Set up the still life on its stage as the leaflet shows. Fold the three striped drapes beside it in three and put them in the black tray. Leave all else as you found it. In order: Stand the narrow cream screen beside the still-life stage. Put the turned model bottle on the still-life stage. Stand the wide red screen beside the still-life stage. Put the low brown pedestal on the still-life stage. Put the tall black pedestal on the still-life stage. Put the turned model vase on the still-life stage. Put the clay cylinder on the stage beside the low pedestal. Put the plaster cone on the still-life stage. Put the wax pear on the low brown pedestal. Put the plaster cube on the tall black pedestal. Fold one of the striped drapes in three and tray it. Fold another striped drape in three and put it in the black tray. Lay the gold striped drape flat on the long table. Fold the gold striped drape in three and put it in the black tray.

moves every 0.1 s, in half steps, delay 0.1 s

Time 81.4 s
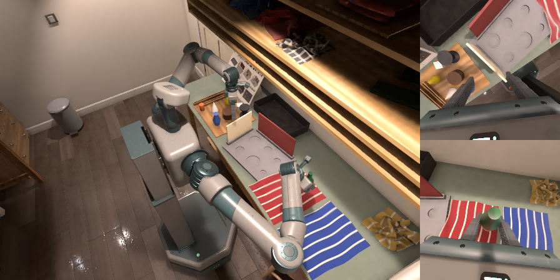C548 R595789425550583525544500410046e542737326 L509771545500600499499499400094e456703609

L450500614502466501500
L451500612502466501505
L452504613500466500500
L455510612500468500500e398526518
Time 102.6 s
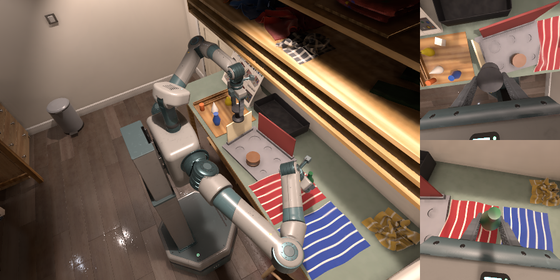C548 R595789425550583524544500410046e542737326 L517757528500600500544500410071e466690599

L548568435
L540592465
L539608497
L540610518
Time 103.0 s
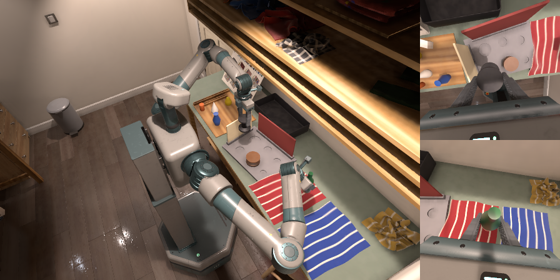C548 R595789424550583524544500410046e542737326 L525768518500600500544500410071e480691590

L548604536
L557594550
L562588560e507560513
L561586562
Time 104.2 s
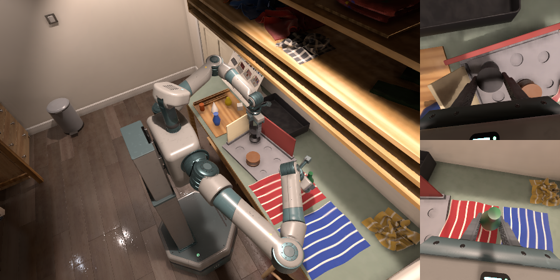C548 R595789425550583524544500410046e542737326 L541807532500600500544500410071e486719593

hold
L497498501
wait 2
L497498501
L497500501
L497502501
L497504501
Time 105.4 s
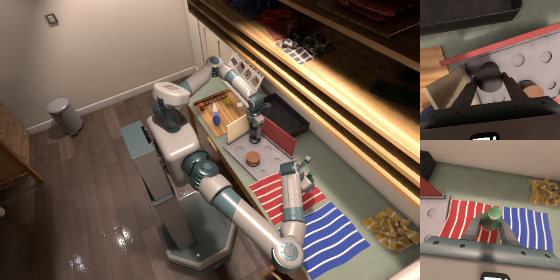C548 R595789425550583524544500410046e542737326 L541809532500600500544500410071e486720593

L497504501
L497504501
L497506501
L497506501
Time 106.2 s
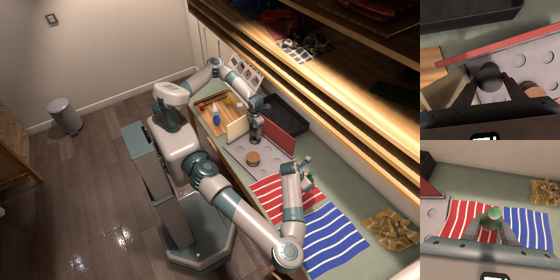C548 R595789425550583524544500410046e542737326 L541811532500600500544500410071e486722593

hold
L497498501
hold
hold
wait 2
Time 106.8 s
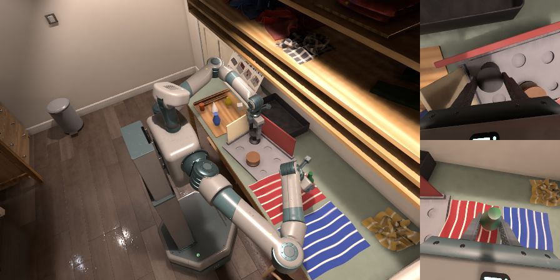C548 R595789425550583524544500410046e542737326 L541811532500600500544500410071e486722593

hold
L497498501500500500515
hold
hold
hold
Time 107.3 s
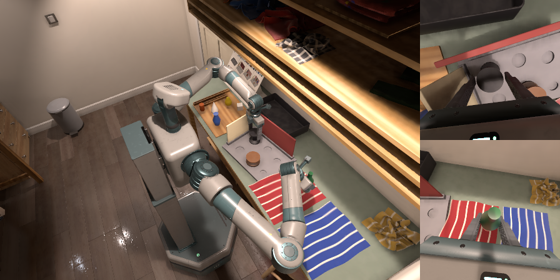C548 R595789425550583524544500410046e542737326 L541811532500600500544500410086e486722593

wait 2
L497492501
L497482501
L497466501
L497452501
L497434501
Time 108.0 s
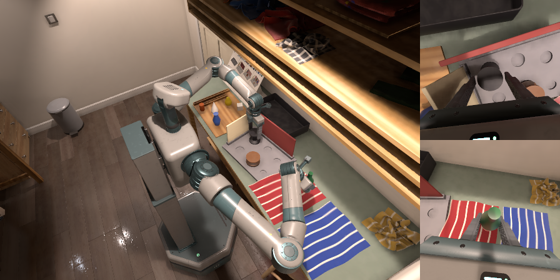C548 R595789425550583524544500410046e542737326 L541808532500600500544500410086e486721593

L496418500
L488402493
L475394484e488436498
L456396473e486434497
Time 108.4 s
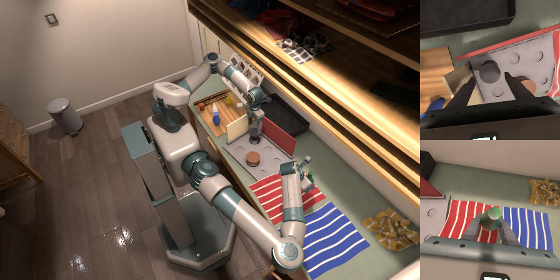C548 R595789425550583524544500410046e542737326 L540794531500600500544500410086e484712594

L439402461500502500500e483434497
L427410459e480438498
L419418464500500500497
L412430489
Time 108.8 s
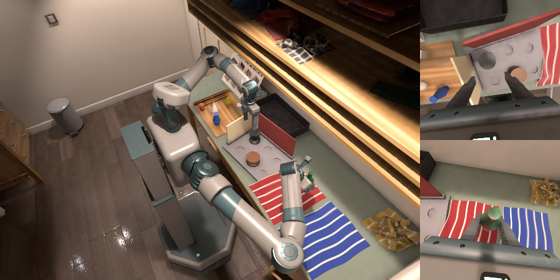C548 R595789425550583524544500410046e542737326 L532781526501600500544500410086e481704594

L408446521
L410466557499500502500
L415482581
L421492596
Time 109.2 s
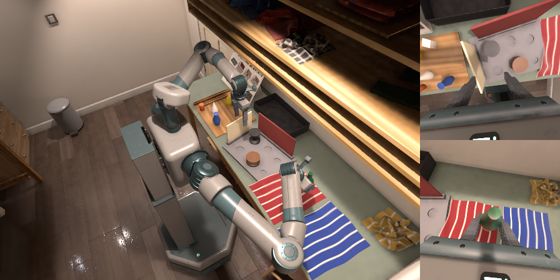C548 R595789425550583525544500410046e542737326 L518772529501600500544500410083e473698598

L423498599
L425500600e378524558
L425500600e375524551
L425500600e372524545
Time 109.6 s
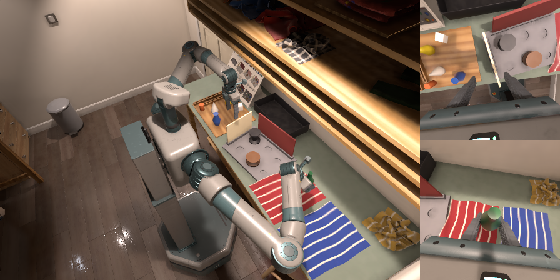C548 R595789425550583525544500410046e542737326 L505772546501600500544499410083e449702611

L425500600e371528538
L425502600
L426508598
L429526593
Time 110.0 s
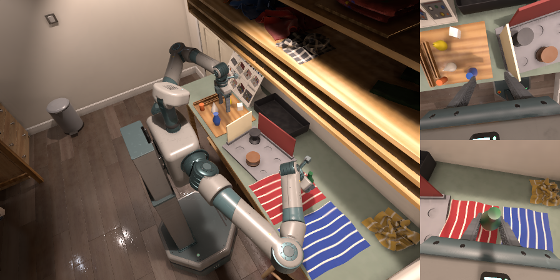C548 R595789425550583525544500410046e542737326 L496772560501600500544499410083e433705615

L431546585
L440572570
L449590554
L460604539e445550504
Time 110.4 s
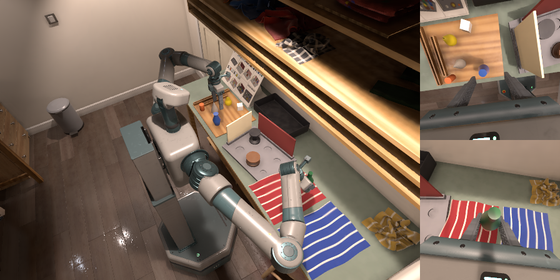C548 R595789425550583524544500410046e542737326 L486780573501600499544499410083e415713618

L468612528e460544502
L478616519
L484618512
L490612506
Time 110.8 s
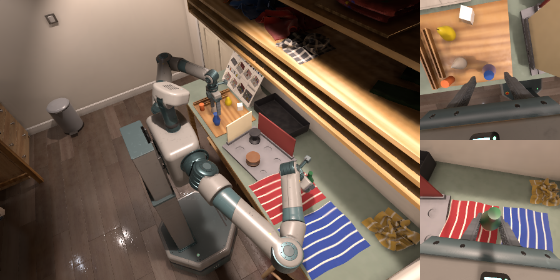C548 R595789425550583524544500410046e542737326 L481797578500600500544500410083e407721619

L495602502
L497586498
L498570499
L498552499
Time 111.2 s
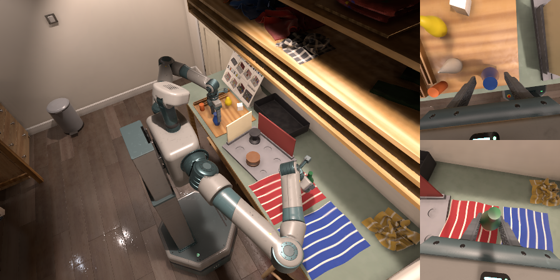C548 R595789425550583524544500410046e542737326 L481813578500600500544500410083e408727619

L498538499
hold
L500510500
hold
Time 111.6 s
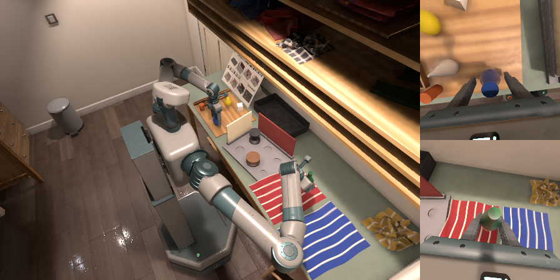C548 R595789425550583524544500410046e542737326 L480820578500600500544500410083e409730619

hold
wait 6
L498498499500500500494
hold
L498498499500500500494
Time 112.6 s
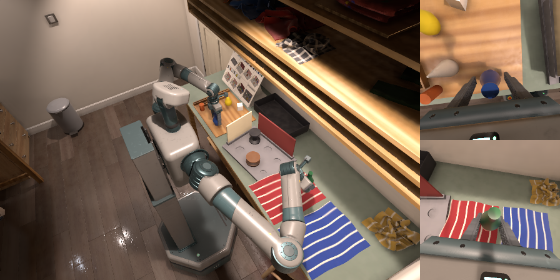C548 R595789425550583524544500410046e542737326 L481820578500600500544500410077e409730619

hold
L498498499500500500494
hold
L498500499500500500494
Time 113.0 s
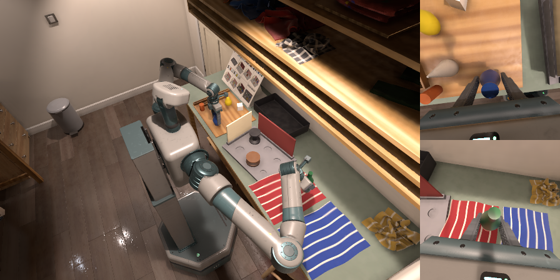C548 R595789425550583524544500410046e542737326 L481820578500600500544500410065e409730619

hold
L498500499500500500494
hold
L498498499500500500494
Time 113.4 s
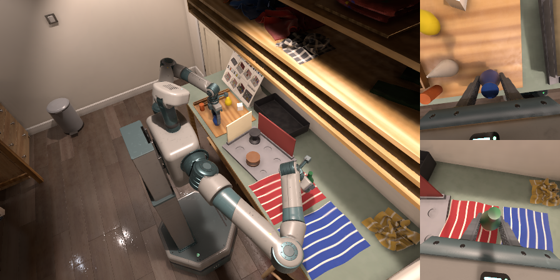C548 R595789425550583524544500410046e542737326 L481820578500600500544500410056e409730619

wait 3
L498490499
L498482499
L498464499
Re502500501 L498450499e494476499
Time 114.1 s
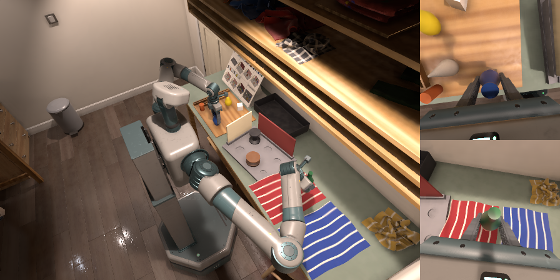C548 R595789425550583524544500410046e542737326 L481819578500600500544500410056e409730619

L500430500
L498416499
L499398497
L501386494
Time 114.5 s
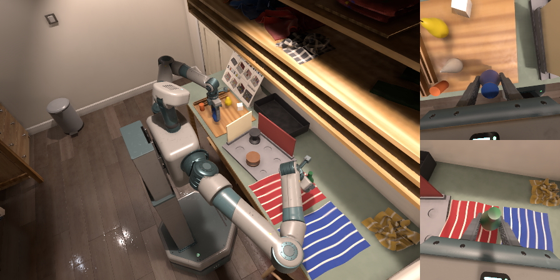C548 R595789425550583524544500410046e542737326 L481808578500600500544500410056e408726619

L506378485
L513376477e521452500
L519380467e540444498
L526384457e552438497
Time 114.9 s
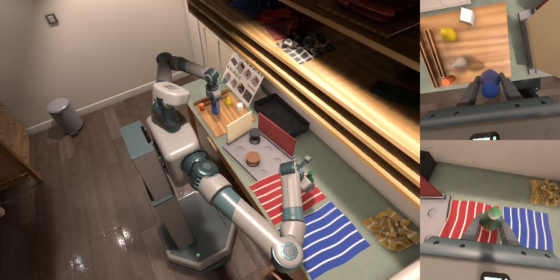C548 R595789425550583524544500410046e542737326 L482787575501600500544500410056e409718619

L532390447e567436494
L536396440e577434490
L543410428e591434485
L550426416e602436482
